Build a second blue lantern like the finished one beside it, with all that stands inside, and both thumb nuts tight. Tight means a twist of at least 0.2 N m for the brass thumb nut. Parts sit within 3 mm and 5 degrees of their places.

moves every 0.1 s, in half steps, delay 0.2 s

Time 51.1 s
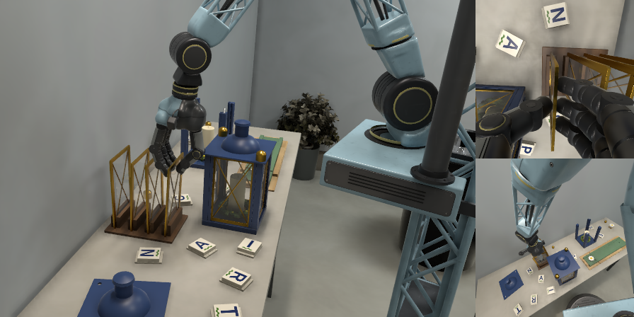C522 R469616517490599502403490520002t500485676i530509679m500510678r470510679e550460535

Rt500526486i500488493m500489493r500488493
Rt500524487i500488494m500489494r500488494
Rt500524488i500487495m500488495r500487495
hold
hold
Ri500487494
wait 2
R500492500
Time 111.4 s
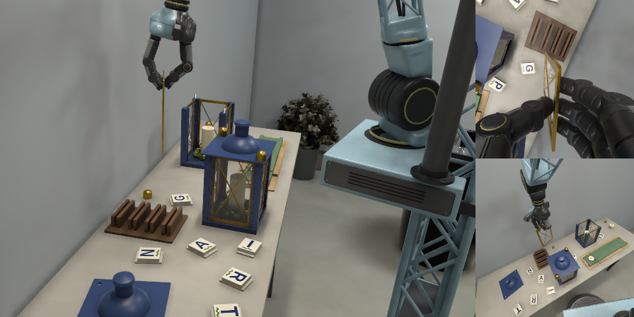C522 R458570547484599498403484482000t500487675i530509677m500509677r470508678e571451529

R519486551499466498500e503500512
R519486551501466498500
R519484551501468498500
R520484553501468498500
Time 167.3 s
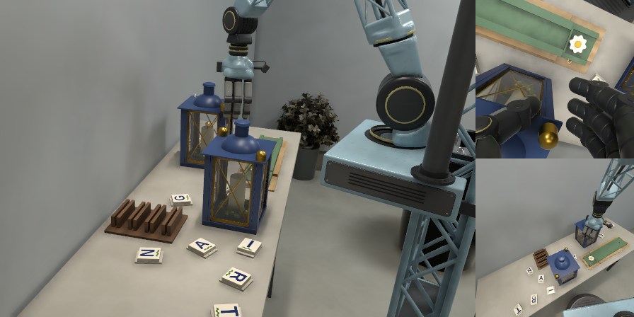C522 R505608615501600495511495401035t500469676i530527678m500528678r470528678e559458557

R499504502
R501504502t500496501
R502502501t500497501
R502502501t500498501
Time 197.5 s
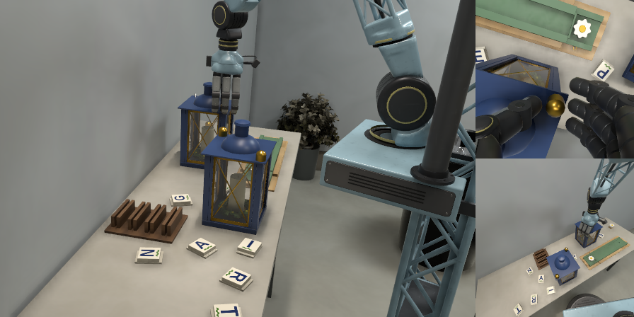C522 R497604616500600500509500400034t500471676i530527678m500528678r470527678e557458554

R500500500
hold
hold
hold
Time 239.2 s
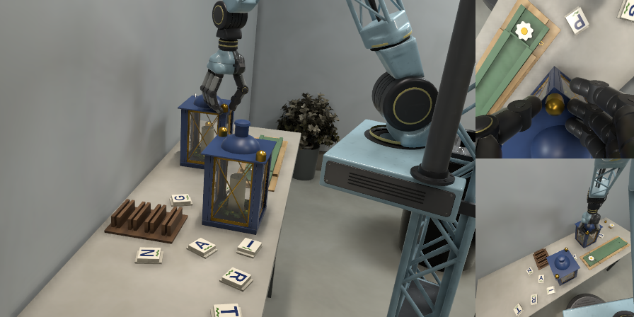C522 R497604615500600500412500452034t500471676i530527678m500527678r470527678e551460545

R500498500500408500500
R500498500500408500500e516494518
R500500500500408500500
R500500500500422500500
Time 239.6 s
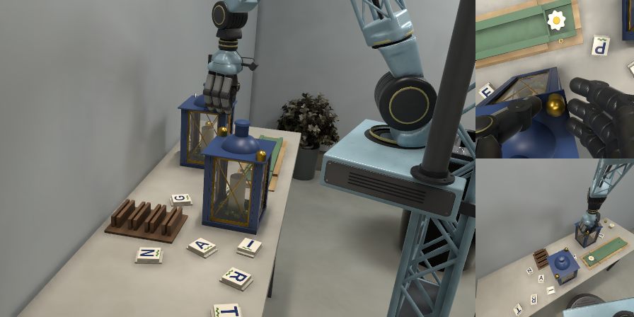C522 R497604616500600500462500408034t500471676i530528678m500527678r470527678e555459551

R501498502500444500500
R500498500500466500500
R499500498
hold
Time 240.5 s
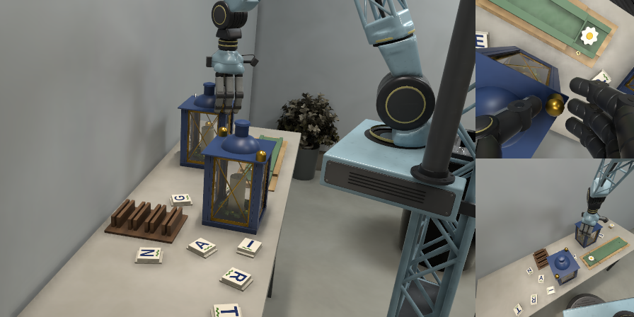C522 R497604615500600500524500403034t500471676i530527678m500527678r470527678e558458555

Ri500499500m500499500r500499500
Rt500508498i500496499m500496499r500495499
Rt500514495i500493498m500493498r500493498
Rt500514495m500492498
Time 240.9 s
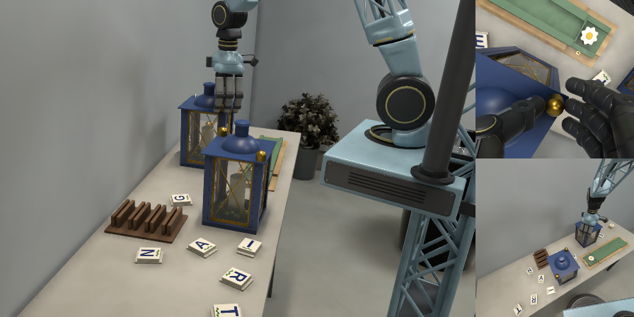C522 R497604615500600500524500403025t500475676i530522678m500523678r470522678e558458555

Ri500494499m500491498r500495499
R501500498500512500500t500509497i500498500
R501500498500530500500t500507498m500493498r500500501
R499500498500554500500t500504499i500502501m500494499r500502501
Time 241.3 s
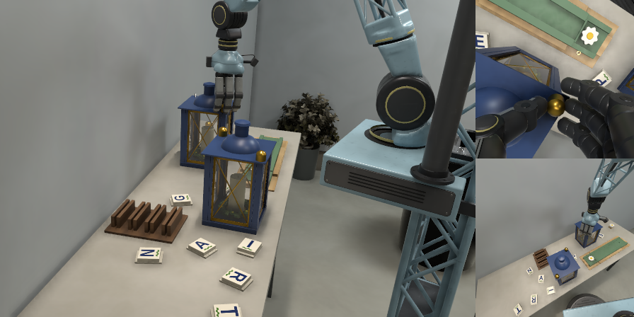C522 R497604616500600500523500403021t500479675i530515676m500523678r470515676e558458555

R499500498500572500500t500502500i500503501m500495499r500503501e483504478
R499500498500580500500t500501500i500504501m500496499r500503501
R499502498500582500500t500501500m500497499
R501502502500582500500t500501499r500503500
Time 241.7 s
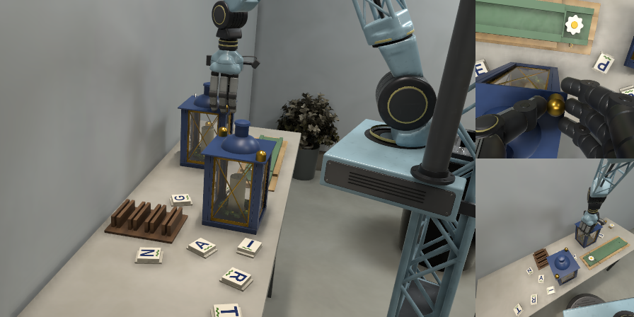C522 R497604616500600500480500402022t500478675i530517677m500523678r470516677e556458553

R501500502500582500500i500502500r500502500e479508473
R500498500502582499500t500500499
R500498500502580499500t500501500
R500500500500564500500t500504499i500499500m500496499r500499500
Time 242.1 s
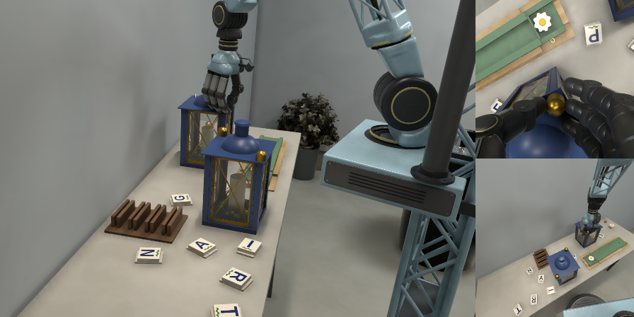C522 R497604616500600500427500432023t500477675i530519677m500523678r470519678e552460548

R500502500500544500500t500507498i500497499m500494498r500497499
R500500500500522500500t500507498
Rt500505499i500499500r500499500
Rm500495499
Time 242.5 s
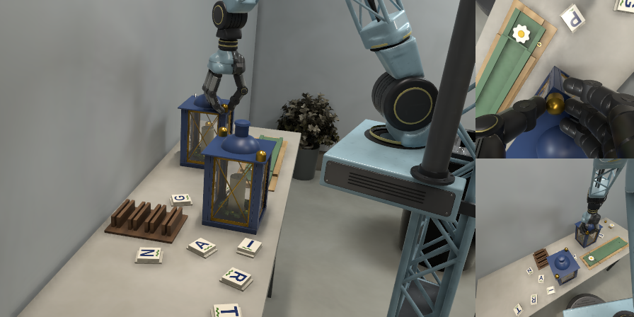C522 R497604616500600500405500468021t500477675i530519677m500522678r470518677e549461544

Rt500503499m500496499
Rt500501499i500501500m500498499r500501500
R500500500t500501500i500500499m500499500r500500499
Rt500500499m500500499
Rt500499500m500501500
Ri500501501r500501501
Rt500499500i500502501m500501500r500502501
Rt500497500i500504501m500503500r500504501
Rt500494500i500507500m500505500r500508500
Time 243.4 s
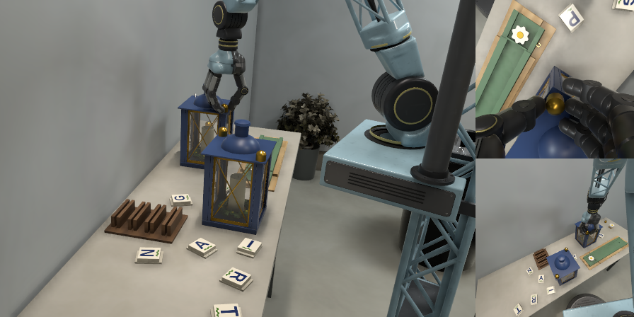C522 R497604616500600500405500469025t500476675i530519677m500524678r470518677e549461544

Rm500504500
Ri500505500m500502500r500506500
Ri500503501r500503501
hold
hold
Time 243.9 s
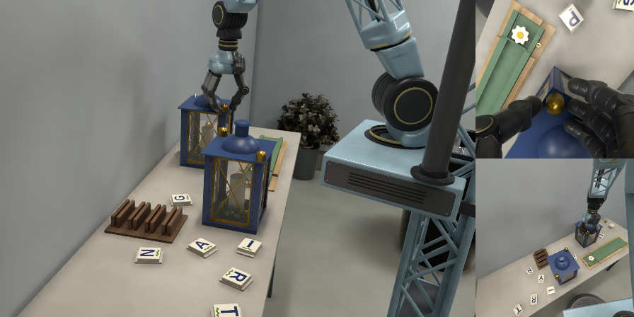C522 R497604616500600500405500469034t500471675i530525677m500528678r470526677e549461544

R500500500500476500500
R500500500500448500500e510496512
R500500500500426500500
R500500500500412500500
R500498500500406500500
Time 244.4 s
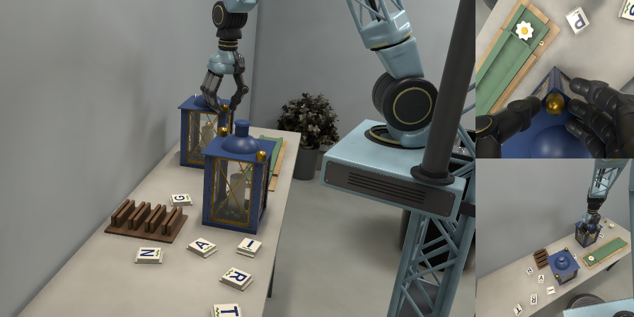C522 R497604616500600500412500452034t500470675i530527678m500528678r470527678e550460545

R502498501500408500500e519492524
R500500500500408500500
R499502498500408500500
R500500500500422500500
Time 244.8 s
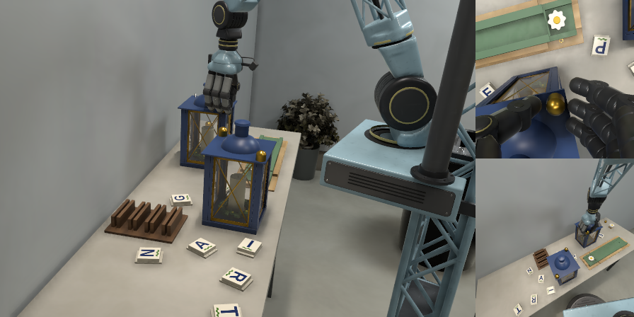C522 R497604616500600500462500408035t500470675i530527678m500528678r470527678e555459551

R502498499500444500500
R500498500500466500500
hold
hold
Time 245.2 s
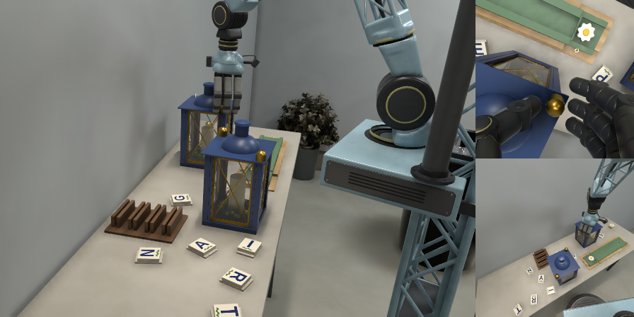C522 R497604616500600500518500402035t500470675i530527678m500528678r470527678e558458555

hold
Rt500501501i500498500m500498500r500498500
Rt500504501i500495500m500495500r500495500
Rt500504500r500495500
Rt500505500i500495500m500495500r500495500
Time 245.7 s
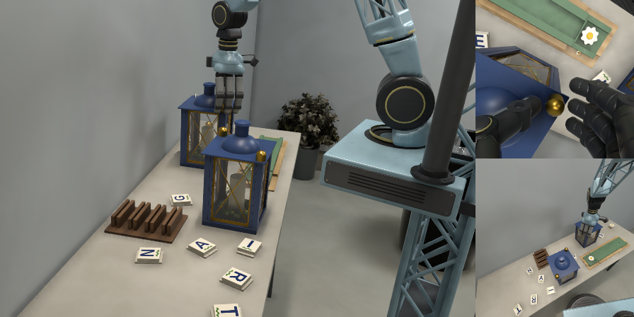C522 R497604616500600500524500403034t500470676i530527678m500528678r470527678e559457556

Rt500504499i500499500m500499500r500498500
Rt500510497i500495499m500495499r500495499
Rt500515494i500493497m500492497r500492497
Rt500513496i500494498m500493498r500494498
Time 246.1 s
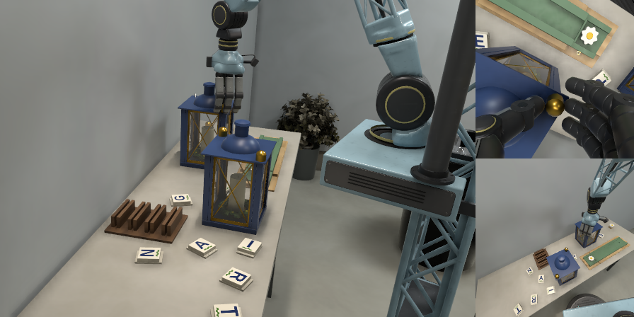C522 R497604616500600500524500403025t500475676i530522678m500523678r470522678e559457556

Rt500508497
R499498498500512500500t500506498e495502491
R499500498500530500500t500505499i500501501r500501501
R499500498500554500500t500504499m500494499
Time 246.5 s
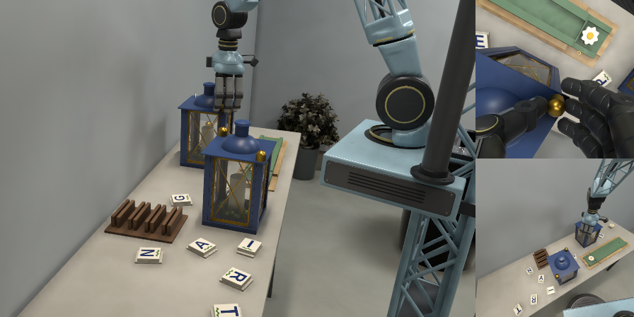C522 R497604616500600500524500403021t500479675i530516676m500523678r470515676e558458556

R499498498500572500500i500502501m500495499r500502501
R499500498500580500500t500503499m500496499e483504476
R500500500500582500500t500502499i500502500m500497499r500502500
R500500500500584500500t500501500i500502501
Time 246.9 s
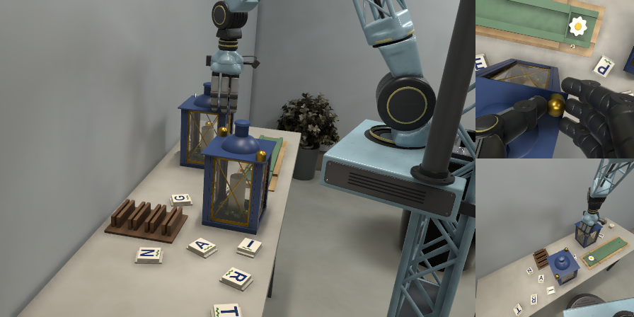C522 R497604616500600500487500401022t500478675i530517677m500523678r470517677e556458553

R500500500500584500500t500501500
R500500500500582500500t500502500e478508473
R500500500500578500500t500503499m500496499
R500500500500564500500i500499500
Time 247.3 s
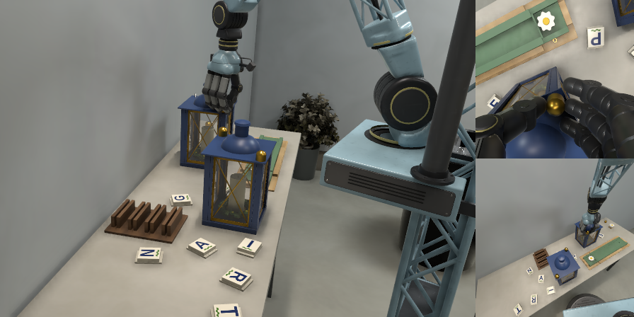C522 R497604616500600500432500427023t500477675i530519678m500523678r470518677e553459548

R500500500500544500500
R500500500500522500500m500497499
hold
Rt500502500
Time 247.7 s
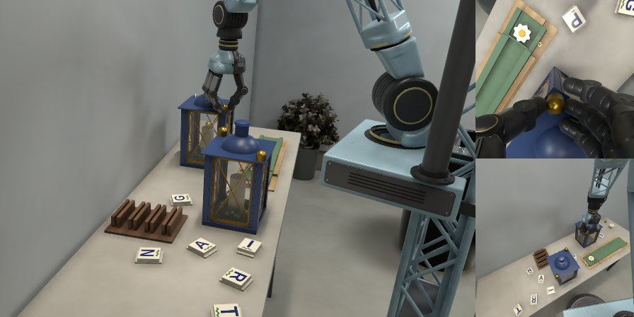C522 R497604616500600500406500466022t500477675i530519678m500522678r470518677e549461544

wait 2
Rt500501500m500499500
Rt500500499m500501500
Rt500499500i500501500r500501500
Ri500502500m500501500r500502500
Rt500498500m500501500
Rt500496500i500504500m500503500r500504500
Rt500494500i500507500m500505500r500506500
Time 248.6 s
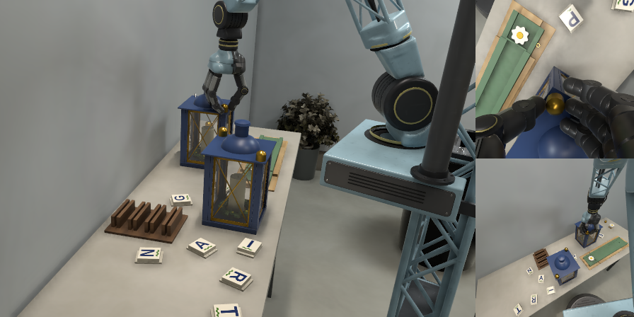C522 R497604616500600500405500469025t500476676i530520678m500524678r470520677e549461544

Rt500496500m500503500r500506501
Ri500505500r500505501
Rt500499500
hold
Rr500501500
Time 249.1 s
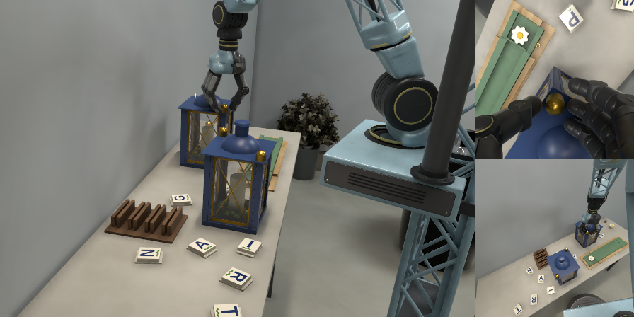C522 R497604616500600500405500469033t500471676i530527678m500527678r470526678e549461544

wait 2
R500500500500476500500
R500500500500448500500
R500500500500426500500e516494518
R500500500500412500500
R500500500500406500500
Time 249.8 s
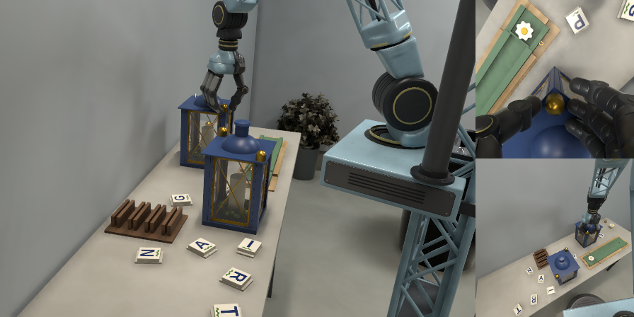C522 R497604615500600500412500452034t500471676i530527678m500527678r470527678e551460546

R501498502500408500500
R500498500500408500500e516494520
R499500498500408500500
R500500500500422500500
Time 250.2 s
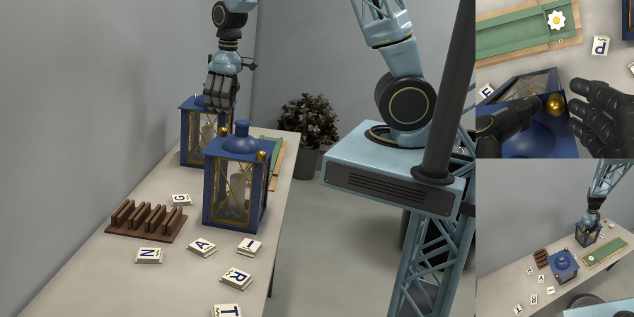C522 R497604616500600500462500408034t500471676i530527678m500527678r470527678e555459551

R501500502500444500500
R500498500501466502500
hold
R502500499500498500500
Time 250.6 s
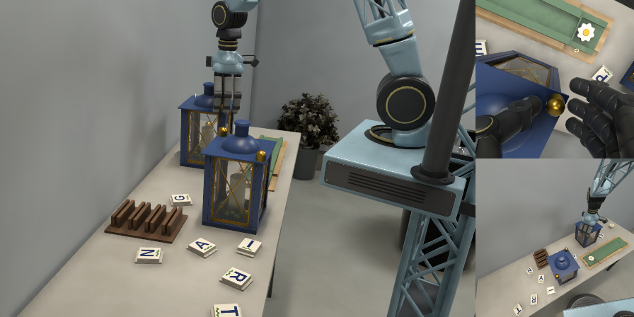C522 R497604616500600500518500402034t500471676i530527678m500527678r470527678e558458555

hold
hold
hold
Rt500502500i500499500m500497500r500498500
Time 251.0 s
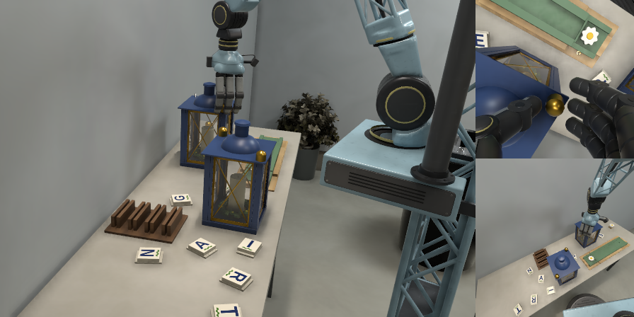C522 R497604616500600500524500403034t500471676i530527678m500527678r470527678e558458555

Rt500505500i500496500m500494500r500495500
hold
Rt500505500i500496500r500495500
Rt500501500i500500501r500499500
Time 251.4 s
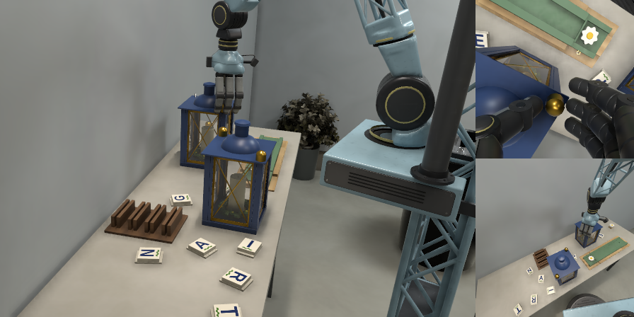C522 R497604615500600500524500403028t500473676i530526678m500524679r470525678e558458555

Rt500505498i500499499m500496498r500498499
Rt500510496i500496498m500493497r500496498
Rt500512495i500494498m500492497r500495498
R500498500500502500500
R500498500500514500500t500511496m500492497r500497499
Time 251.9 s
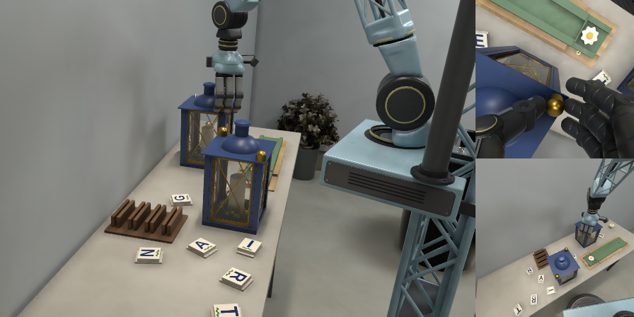C522 R497604616500600500524500403022t500477675i530522677m500522678r470520677e558458555

R500498500500530500500t500511496i500497499m500490497r500497499
R500498500500552500500i500498500r500498500e487502483
R499498498500572500500t500510497
R499500498500580500500t500509497
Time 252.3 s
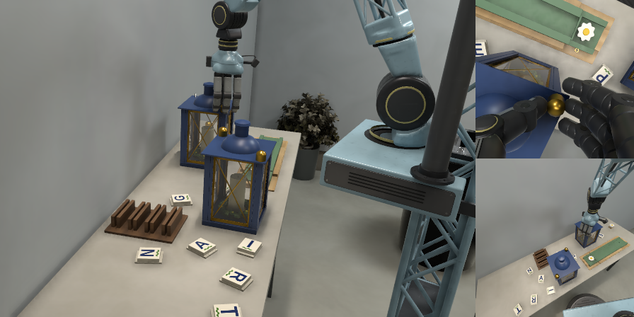C522 R497604616500600500508500400021t500479674i530517676m500523678r470516676e558458555

R501500498500582500500t500508497i500501500
R499500498500584500500t500507498m500492498r500501500e482506474
R499500498500584500500t500506499i500502501r500502501
R498498499502582499500t500505499i500502501
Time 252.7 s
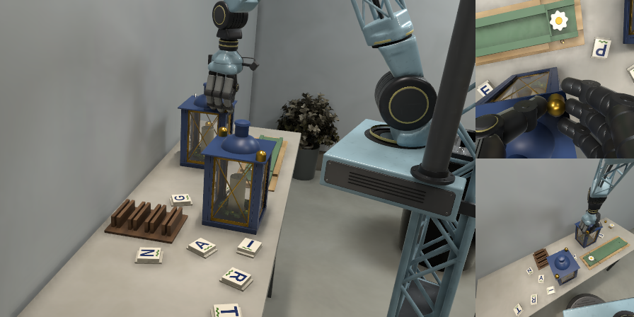C522 R497604616500600500451500413021t500478675i530517676m500523678r470516676e555459551

R500498500502578499500r500502501
R500500500500562500500t500505498i500502500m500494498e481508478
R498500501500544500500t500503499m500495499r500502501
R498500501500522500500t500502499i500502500
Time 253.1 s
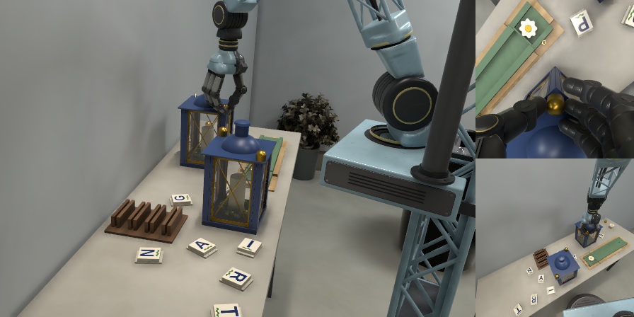C522 R497604615500600500410500456022t500478676i530519677m500523678r470517677e551460546

R500500500500508500500
Rt500504499r500501500
Rt500505499m500494499
Rt500504499i500499500m500495499r500500499
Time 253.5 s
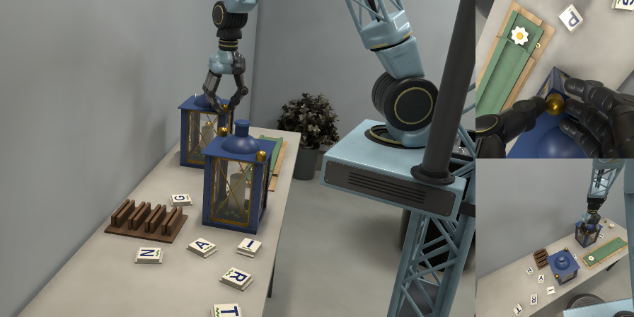C522 R497604615500600500405500470022t500477676i530520677m500522679r470519678e549461543

Rt500501500i500499500m500498500r500499500
Rt500499500i500501500m500501500r500500501
Rr500501501
Rt500499500i500502500m500501500r500502500
Rt500498500i500502500m500501500
Rt500496500i500504500m500504500r500504500
Rt500495499i500504500m500506499r500505500
Ri500502500m500506499r500504500
Rt500498500i500501500r500503500
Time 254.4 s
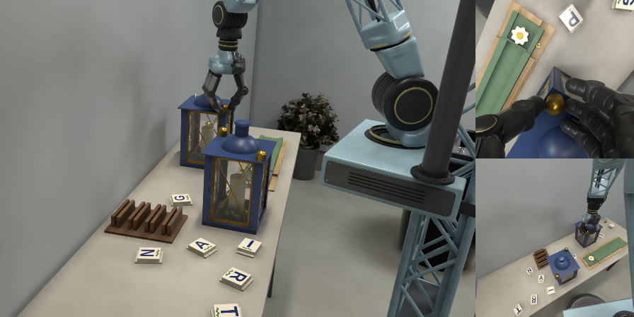C522 R497604615500600500405500470027t500474676i530523677m500524679r470521678e549461543

Ri500501500m500501500r500503500
Ri500502501m500499500
Rm500498500r500502500
Ri500502501
hold
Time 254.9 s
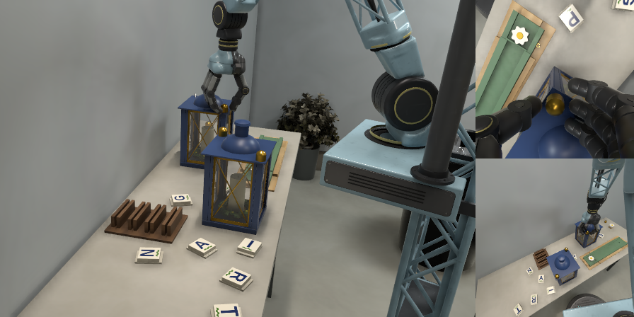C522 R497604615500600500405500470035t500471676i530526678m500529678r470527678e549461543

R500498500500496500500
R500500500500474500500
R501500502500448500500
R501500502500426500500
R500498500500412500500t500499500e519492524
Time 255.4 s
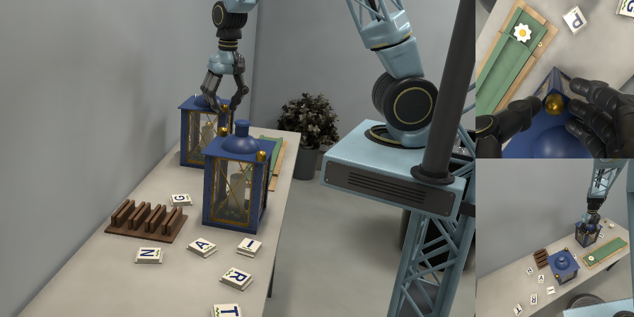C522 R497604615500600500410500457034t500471676i530527678m500528678r470527678e549461544

R500500500500408500500
R500500500500408500500
R501500502500408500500
R500500500500410500500e516496520
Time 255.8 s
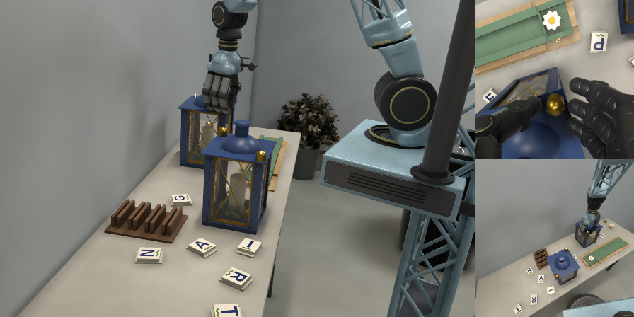C522 R497604615500600500454500411034t500470676i530527678m500528678r470527678e554459549

R500500500500422500500
R500498500500442500500
R500498500498466501500
hold
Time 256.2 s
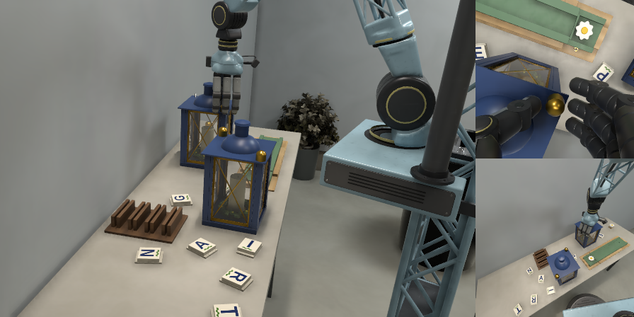C522 R497604615500600501514500401035t500470676i530527678m500528678r470527678e557458554

R500500500500498500500
hold
hold
Rt500503500i500497500m500497500r500497500
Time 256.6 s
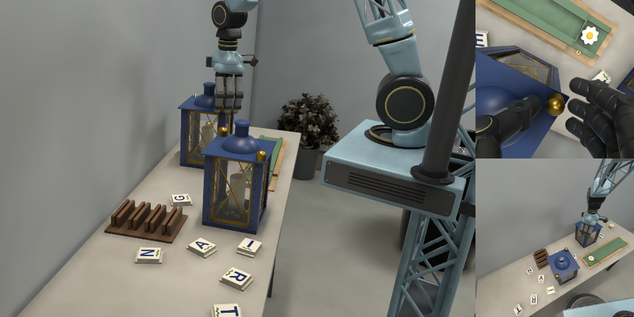C522 R497604616500600500524500403035t500470676i530527678m500528678r470527678e558458556

Rt500505500i500495500m500495500r500496500
Rr500496500
Rt500505500i500496500m500495500r500496500
Rt500502500i500499500m500499500r500499500
Rt500509497i500495499m500495499r500496499
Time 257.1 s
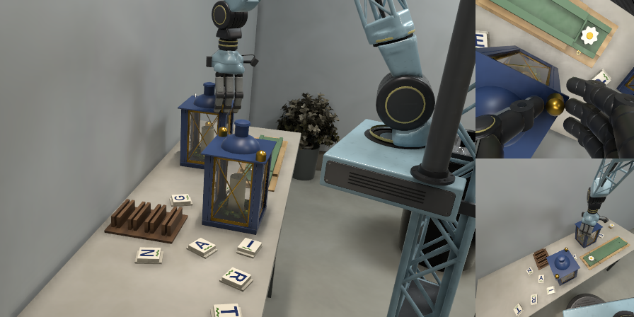C522 R497604616500600500524500403027t500474676i530523678m500524678r470524678e558458556

Rt500513495i500494498m500493498r500494498
Rt500512496
R502500499500508500500i500495499m500492498r500495499
R501500498500520500500
R501500498500540500500t500508498i500499500r500499500
